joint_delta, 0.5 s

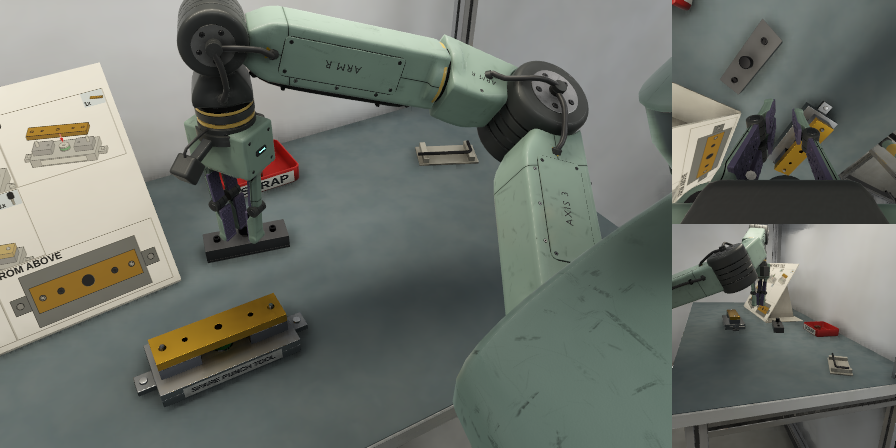R joints 47 108 -66 104 -66 107 -49, 654 69 111, 0 0 -100, -92 -40 0, 21. Torso joints 573. Base. Camera 113 305 587, 63 -44 -64, -58 -81 -2

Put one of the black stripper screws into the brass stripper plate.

R529494454399451498097494 B500500500
